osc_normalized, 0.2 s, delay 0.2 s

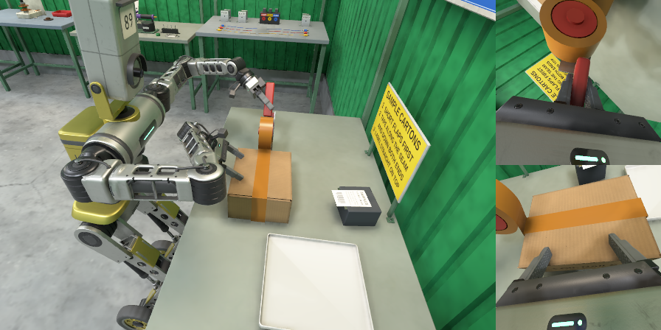R 381 74 130, 78 10 -62, 13 -99 0, 108. L 463 316 240, 72 -39 -57, -3 81 -59, 22. Base. Camera 495 -676 753, -9 77 -63, 99 13 2

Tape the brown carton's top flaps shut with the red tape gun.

[0.000, 0.000, 0.000, 0.000, 0.000, 0.000, -0.96, 0.000, -0.002, -0.001, 0.000, 0.000, 0.000, 0.98, 0.000, 0.000, 0.000]
